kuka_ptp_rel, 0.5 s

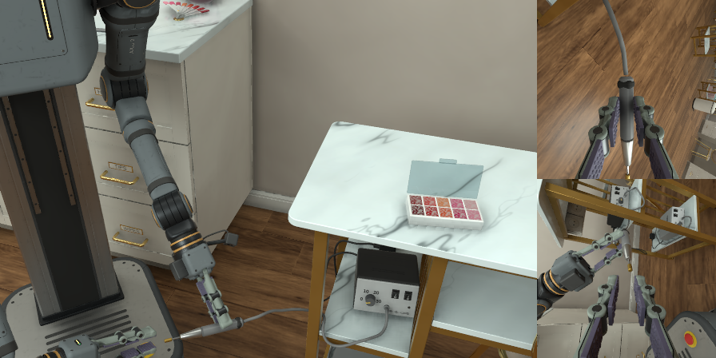R joints 22 -8 24 69 -80 124, 383 82 96, -17 95 -26, 28 -20 -94, 20. L joints -33 -3 101 159 24 109, 381 233 83, 70 14 -70, 71 5 71, 18. Torso joints 601. Camera 1045 -8 881, -74 38 -56, 45 89 1

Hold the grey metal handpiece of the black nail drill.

R: PTP_REL {A1 -1.89, A2 -0.94, A3 5.94, A4 -4.20, A5 0.75, A6 -14.19}
L: PTP_REL {A1 -0.05, A2 0.03, A3 0.07, A4 0.04, A5 0.01, A6 -0.02}
L: GRIP(0.2)
